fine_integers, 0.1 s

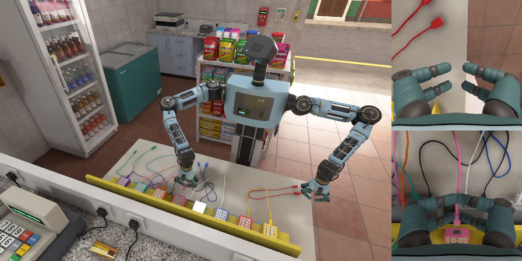R 483 -233 114, -2 -1 -100, -3 100 -1, 0, tips 19 -5 107, 19 6 107, -19 11 106, -19 -11 107. L 315 390 95, 0 0 -100, 5 100 0, 16, tips 19 16 109, 19 -16 109, -19 -16 109, -19 16 109. Base. Camera 1124 64 1013, -74 -29 -61, -36 93 0
48259,-23250,11383,446,-31247,190,0,1858,-495,10733,1857,566,10718,-1857,1105,10646,-1857,-1083,10659,31474,38959,9496,714,31381,-47,1570,1858,1604,10924,1857,-1587,10906,-1857,-1611,10914,-1857,1630,10895,0,0,0

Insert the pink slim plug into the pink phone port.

50498,-23063,10435,215,-31423,197,0,1857,963,9310,1857,-1582,8419,-1857,-963,8569,-1857,1014,8560,31427,38931,9507,713,31376,-53,1582,1858,1650,10906,1857,-1579,10915,-1857,-1603,10923,-1857,1688,10932,-5,2,0
